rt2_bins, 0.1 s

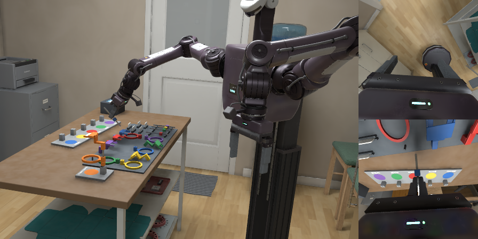R 387 -645 123, 31 -38 -87, 75 66 -2, 4. L 423 375 272, 0 0 -100, 0 -100 0, 110. Base. Camera 1118 1087 661, -53 -80 -28, -84 53 5

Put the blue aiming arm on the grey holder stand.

0 151 124 131 117 119 127 255 128 128 128 128 128 128 0 128 128 128
